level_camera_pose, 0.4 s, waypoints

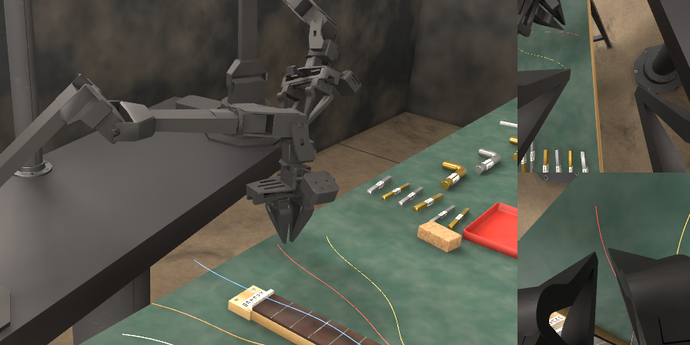R 85 602 1091, 4 100 -8, 88 0 47, 13. L 101 479 1325, -23 80 -56, -50 40 77, 66. Camera 1490, 2 41 91, 100 -6 0
R521651523504600492588500547013 L525620581477580444450540577066

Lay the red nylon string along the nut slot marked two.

R521655523501600496588501547013
